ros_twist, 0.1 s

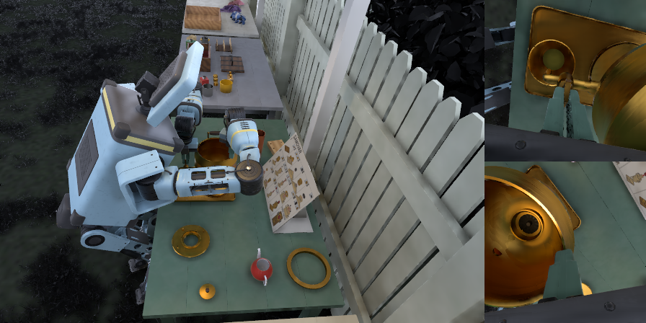R 451 -91 264, 0 -1 -100, 70 -71 0, 0. L 272 30 180, 0 0 -100, 94 -34 0, 6. Base. Camera -17 -1008 1155, 37 65 -67, 90 -42 9

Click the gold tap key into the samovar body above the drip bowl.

right_twist: {linear: {x: 0.000, y: 0.000, z: 0.000}, angular: {x: 0.00, y: 0.00, z: 0.00}}
right_gripper: {position: 0.000}
left_twist: {linear: {x: -0.001, y: -0.004, z: 0.010}, angular: {x: 0.00, y: 0.00, z: 0.00}}
left_gripper: {position: 0.000}
cmd_vel: {linear: {x: 0.000, y: 0.000}, angular: {z: 0.00}}
